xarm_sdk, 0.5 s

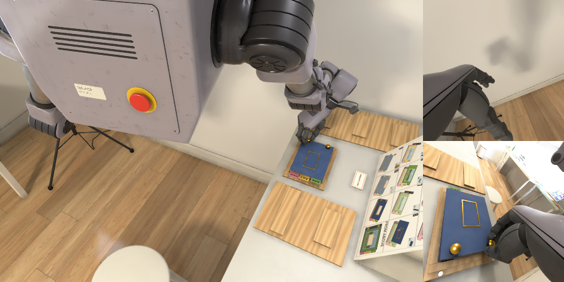R 434 -340 782, 0 0 -100, -66 75 0, 15, tips 15 32 125, 22 61 125, 5 63 126, -11 40 61, -27 37 55. L 487 386 893, 0 0 -100, -100 0 0, 96, tips 15 12 123, 26 -105 124, 5 -106 125, -16 -106 122, -40 -102 103. Base. Camera -405 -270 1619, 65 23 -73, 29 -96 -5
right.set_servo_cartesian([433.9, -339.8, 781.7, -180.0, 0.1, -138.3])
right.set_gripper_position(135)
right.move_thumb(15.0, 31.5, 125.0)
right.move_index(21.7, 61.1, 125.1)
right.move_middle(5.0, 62.5, 126.2)
right.move_ring(-11.4, 40.4, 60.7)
right.move_little(-27.1, 37.3, 54.7)
left.set_servo_cartesian([487.1, 385.8, 892.7, -179.9, -0.1, -90.0])
left.set_gripper_position(850)
left.move_thumb(15.0, 12.0, 123.1)
left.move_index(25.9, -105.5, 124.4)
left.move_middle(5.0, -106.2, 125.3)
left.move_ring(-16.1, -106.3, 121.7)
left.move_little(-39.7, -102.0, 103.2)
base.move(0.0, 0.0, 0.0)

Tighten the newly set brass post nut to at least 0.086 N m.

right.set_servo_cartesian([433.9, -339.8, 781.7, -180.0, 0.2, -138.3])
right.set_gripper_position(0)
right.move_thumb(15.8, 46.7, 120.4)
right.move_index(21.5, 55.1, 123.6)
right.move_middle(5.0, 53.2, 122.7)
right.move_ring(-11.3, 40.4, 63.3)
right.move_little(-27.0, 37.9, 57.0)
left.move_index(25.9, -105.4, 124.4)
base.move(0.2, 0.0, 0.0)
